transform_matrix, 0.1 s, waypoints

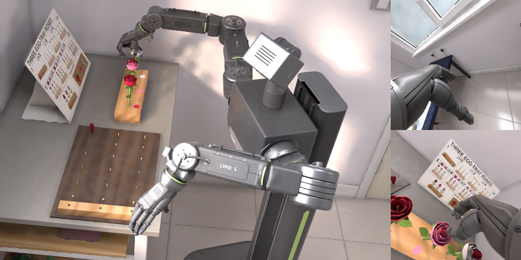R 344 -661 213, 0 0 -100, 93 -38 0, 27, tips 13 20 104, 20 59 105, 5 59 106, -9 34 55, -18 33 50. L 483 273 353, 0 0 -100, -94 -34 0, 81, tips 13 10 103, 18 -89 104, 3 -90 105, -11 -90 102, -24 -88 86. Base. Camera 726 1116 1402, -28 -71 -65, -95 29 10
right matrix: 0.379 0.926 0.001 0.344 0.926 -0.379 0.002 -0.661 0.002 0.000 -1.000 0.213; gripper: 0.027; thumb: 0.013 0.020 0.104; index: 0.020 0.059 0.105; middle: 0.005 0.059 0.106; ring: -0.009 0.034 0.055; little: -0.018 0.033 0.050
left matrix: 0.338 -0.941 -0.002 0.483 -0.941 -0.338 -0.001 0.273 0.000 0.002 -1.000 0.353; gripper: 0.081; thumb: 0.013 0.010 0.103; index: 0.018 -0.089 0.104; middle: 0.003 -0.090 0.105; ring: -0.011 -0.090 0.102; little: -0.024 -0.088 0.086
base: 0.000 0.000 0.000

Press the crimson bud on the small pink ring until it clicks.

right matrix: 0.381 0.925 -0.001 0.344 0.925 -0.381 0.000 -0.661 0.000 -0.001 -1.000 0.206; gripper: 0.028; thumb: 0.013 0.019 0.104
left matrix: 0.336 -0.942 -0.003 0.483 -0.942 -0.336 -0.002 0.273 0.001 0.003 -1.000 0.352
